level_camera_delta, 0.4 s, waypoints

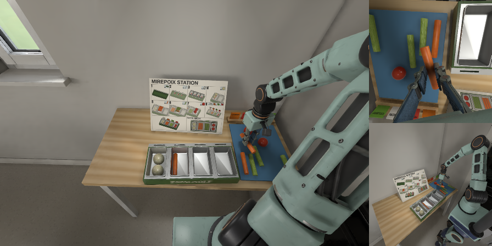R 304 600 434, 6 100 2, -96 6 -29, 20. Base. Camera 1579, 0 74 67, 100 0 0

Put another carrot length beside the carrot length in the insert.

R360500467501516495495
